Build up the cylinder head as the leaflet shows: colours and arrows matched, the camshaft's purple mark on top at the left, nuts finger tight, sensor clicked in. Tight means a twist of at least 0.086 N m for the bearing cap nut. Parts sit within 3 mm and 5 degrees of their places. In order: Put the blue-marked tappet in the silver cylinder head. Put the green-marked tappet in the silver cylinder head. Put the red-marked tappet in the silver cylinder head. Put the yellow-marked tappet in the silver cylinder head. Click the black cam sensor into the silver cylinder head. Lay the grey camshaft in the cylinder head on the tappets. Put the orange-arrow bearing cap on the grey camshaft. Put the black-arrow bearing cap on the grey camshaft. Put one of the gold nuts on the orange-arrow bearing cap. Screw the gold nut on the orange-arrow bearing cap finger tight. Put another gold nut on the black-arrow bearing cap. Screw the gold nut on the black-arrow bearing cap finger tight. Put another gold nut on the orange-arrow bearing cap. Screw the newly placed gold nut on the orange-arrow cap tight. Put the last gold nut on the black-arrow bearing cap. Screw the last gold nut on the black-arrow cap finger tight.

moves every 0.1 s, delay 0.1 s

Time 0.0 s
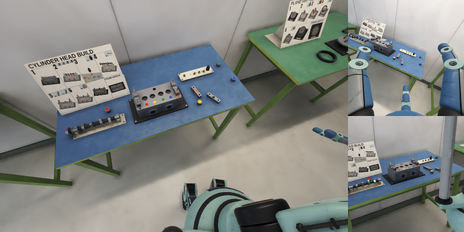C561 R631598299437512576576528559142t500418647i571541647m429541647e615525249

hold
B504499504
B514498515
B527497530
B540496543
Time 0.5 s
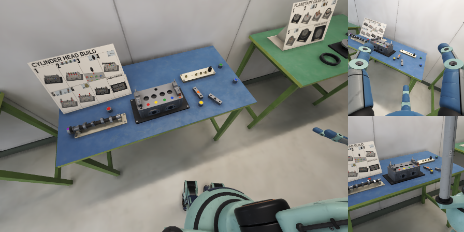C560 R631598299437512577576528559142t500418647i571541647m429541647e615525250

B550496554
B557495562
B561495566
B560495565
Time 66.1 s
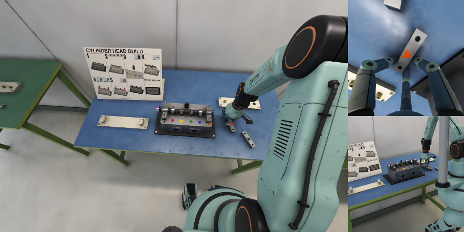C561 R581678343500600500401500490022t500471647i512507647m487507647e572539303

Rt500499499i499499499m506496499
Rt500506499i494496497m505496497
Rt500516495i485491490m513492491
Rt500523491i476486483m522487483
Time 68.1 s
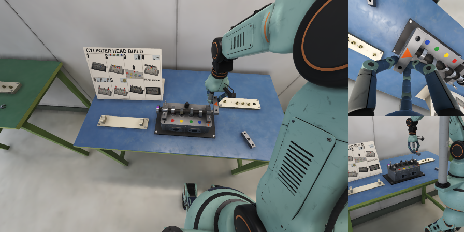C560 R546634347506600493400507506012t500473646i505505645m494505645e552520284

hold
hold
hold
R502507500500501501500
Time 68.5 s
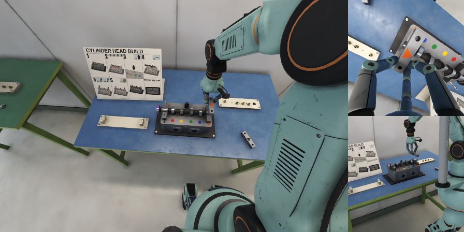C560 R544636347506600492400507506012t500473646i505505645m494505645e551520285

R504514500501501502500
R503513500
R501509500
R500510499
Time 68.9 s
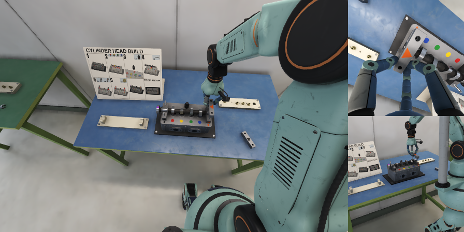C561 R545640347504600493400505507012t500473646i505505645m494505645e552522287

R500513500
R500514500
R500514500
R500510500
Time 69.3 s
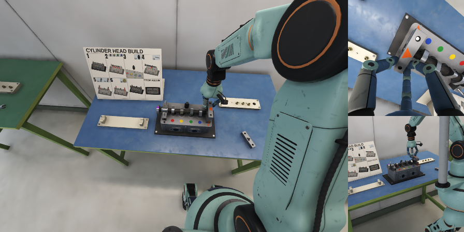C561 R545646347504600493400505507012t500473646i505505645m494506645e552524290

R500507500
hold
hold
R500501500t500503498i497496498m501497499
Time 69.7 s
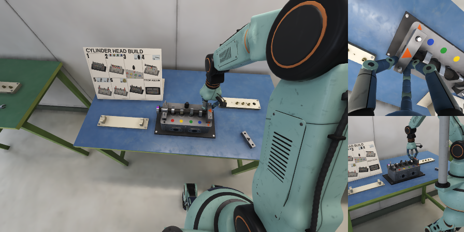C560 R545648347504600493400505507012t500473646i505505645m495506645e552525291

Rt500488500i503500502m497499502
Rt500489499
Rt500488499i505499502
Rt500496500i506497501m498498500
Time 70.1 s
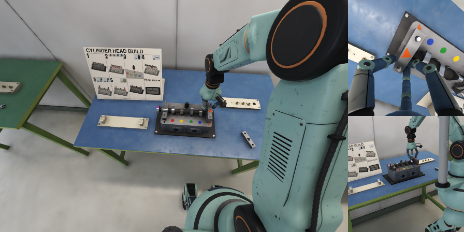C561 R545649347504600493400505507021t500465646i507506647m492506647e552525291

Rt500501501i506496500m498497499
Rt500504501i504495499m498496499
Ri501495498m498495499
Ri499495498
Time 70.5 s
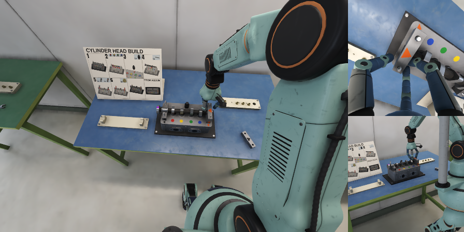C561 R545649347504600493400505507024t500463646i511505647m491505646e552525291

hold
hold
R501496500
R500491500
R500484500
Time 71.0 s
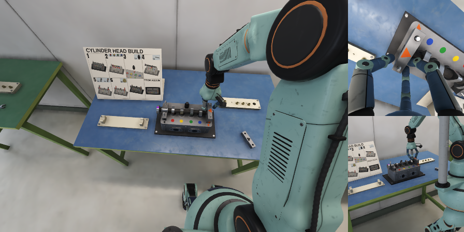C561 R545647347504600493400505507023t500464646i511504646m490504647e552524290

R500480500
R501486500
Ri497504501m503503500
Rt500499500i498504501m502504501
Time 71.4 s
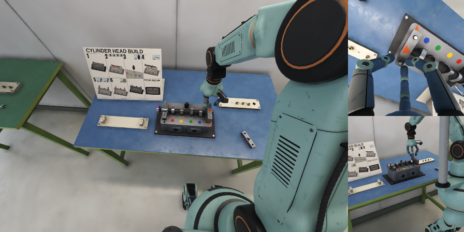C560 R545642347504600493400505507022t500464646i510502646m490502646e552522287

hold
R501498499500503500500t500507500i512508500m488508500
R506487496501517499500t500502500i522513500m478512500
R513478492502531498500
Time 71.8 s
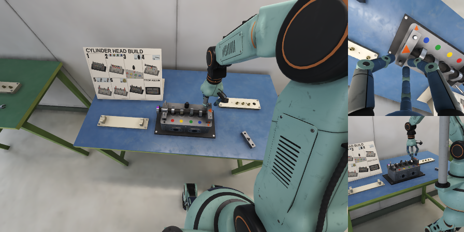C561 R546641347504600493401505513028t500467646i514508646m486508647e552522287

R525483485503538498500m488507500
R535495479502539498500
R539505477502539498500
R539511477502539498500
